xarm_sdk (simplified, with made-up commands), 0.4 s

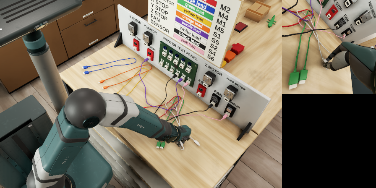R 216 501 20, 11 -1 -99, 17 99 0, 0, tips 15 37 125, 16 59 126, 7 45 63. Base. Camera 473 30 1009, -45 42 -78, 69 72 -1
arm.set_servo_cartesian([216.2, 501.1, 19.9, 179.7, 6.6, 170.3])
arm.set_gripper_position(0)
arm.move_thumb(15.0, 37.1, 124.8)
arm.move_index(15.5, 59.0, 126.3)
arm.move_middle(6.6, 44.9, 63.0)
base.move(0.0, 0.0, 0.0)

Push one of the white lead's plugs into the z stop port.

arm.set_servo_cartesian([215.4, 500.6, 12.1, 179.7, 6.6, 170.4])
arm.move_thumb(17.2, 49.1, 121.0)
arm.move_index(17.7, 45.6, 121.7)
arm.move_middle(6.5, 44.8, 62.8)
